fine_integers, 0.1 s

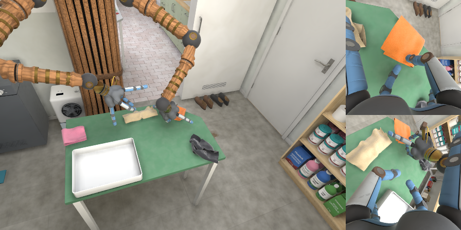R 525 149 1062, 7 71 -70, 98 9 19, 28, tips 0 -24 179, 144 0 160, 0 24 179, -146 0 158. L 497 432 894, -41 44 -80, -55 58 60, 25, tips 0 22 179, 146 0 157, 0 -22 179, -146 0 157. Base. Camera 1378 15 1860, -64 30 -70, 34 94 9
52484,14918,106170,-16410,-19543,-8779,2795,0,-2375,17888,14376,0,15962,4,2381,17882,-14585,6,15757,49652,43248,89437,10211,-25862,-8649,2471,0,2216,17897,14623,14,15741,35,-2215,17894,-14598,-21,15724,0,0,0

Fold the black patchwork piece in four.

52476,14931,106161,-16414,-19547,-8774,2833,0,-2367,17888,14698,0,15645,4,2388,17918,-14550,6,15780,49493,43437,90599,10893,-26231,-7422,2458,0,2205,17894,14534,16,15806,35,-2244,17869,-14547,-24,15768,-1,0,-1
